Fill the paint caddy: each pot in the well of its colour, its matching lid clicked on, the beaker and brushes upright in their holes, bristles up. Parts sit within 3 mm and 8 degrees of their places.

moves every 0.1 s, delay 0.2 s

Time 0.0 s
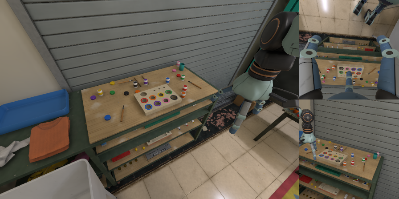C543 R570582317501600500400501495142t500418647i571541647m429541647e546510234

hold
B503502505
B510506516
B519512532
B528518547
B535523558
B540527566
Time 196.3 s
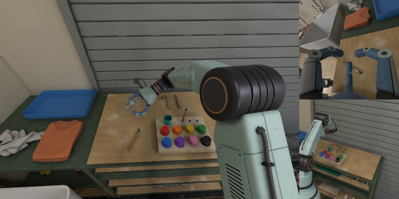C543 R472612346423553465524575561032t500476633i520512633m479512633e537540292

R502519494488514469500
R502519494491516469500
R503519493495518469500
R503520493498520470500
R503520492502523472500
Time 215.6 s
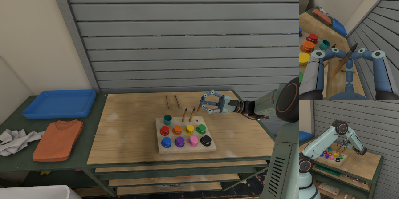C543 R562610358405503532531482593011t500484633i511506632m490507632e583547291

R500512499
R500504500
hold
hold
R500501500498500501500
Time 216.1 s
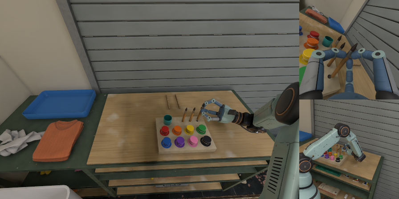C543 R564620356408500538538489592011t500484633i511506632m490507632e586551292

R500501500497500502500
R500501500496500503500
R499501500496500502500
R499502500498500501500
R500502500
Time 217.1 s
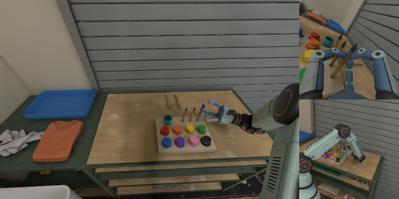C543 R564622356408499538538496592011t500484633i511506632m490507632e587553293

hold
hold
hold
R500504500
R500508500
R500508500
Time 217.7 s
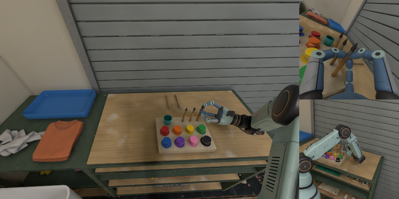C543 R564624356408499538538496592011t500484633i511506632m490507632e587554294

R500506500t500504497i500498499
Rt500501499i500499500m500499500
Rt500499500i501501500m499501500
Rt500497500i503502500m497502500
Rt500495500i505503500m495503500
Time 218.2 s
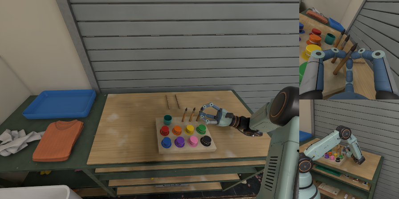C543 R564627356408499538538496592012t500483633i511507632m490507632e588556295

Rt500493499i508504500m491504500
Rt500497500i506503501
Rm495501501
R501500500t500501500
R506500498
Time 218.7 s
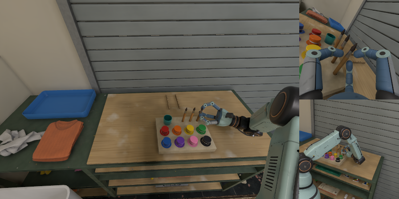C543 R564627356408499538538496592028t500477633i518511632m482511632e588556295

R513500494t500495500i505503500m496503500
R524496488t500489503i514508507m487508507
R533490484t500485507
R533479481
R530469480
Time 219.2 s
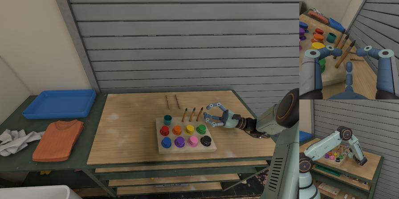C543 R572625352408499539539496592044t500470635i526515636m474515637e591557293

R526466481
R523468483
R517476487
R510485492
R504494497
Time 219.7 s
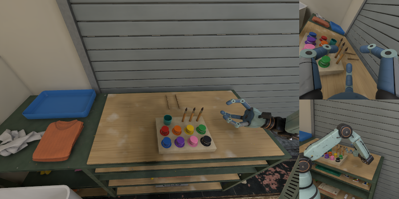C543 R587610342408499539539496592059t500462640i532519639m468519640e596548283

R501499499
R500500500
hold
hold
hold
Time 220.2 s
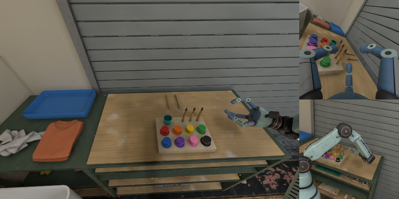C543 R589607341408499538538496592059t500462640i532519639m468519640e596546281

hold
hold
hold
hold
hold
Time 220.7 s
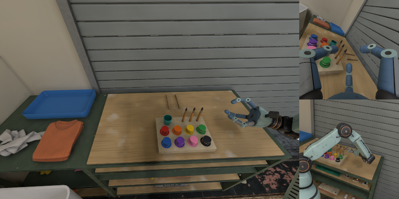C543 R589607341408499538538496592059t500462640i532519639m468519640e596546281

done
